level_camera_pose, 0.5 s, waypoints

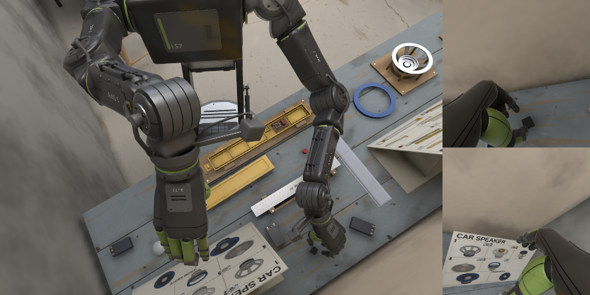R -74 488 65, 0 100 1, 0 1 -100, 96, tips 15 -12 123, 21 106 124, 4 106 125, -13 107 122, -28 104 102. L 206 896 35, -15 97 -19, -78 0 63, 15, tips 15 -26 124, 15 -68 125, 6 -43 75, -10 -40 66, -21 -39 59. Base. Camera 951, -8 93 37, 100 8 0
R481622266500600501500501400096t500500500i500500500m500500500r500500500l500500500 L552724259485597481422500563015t500500500i500500500m500500500r500500500l500500500 B500500500

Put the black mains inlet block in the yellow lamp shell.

R481622266500600500500500400096 L550729257474591467422501562015
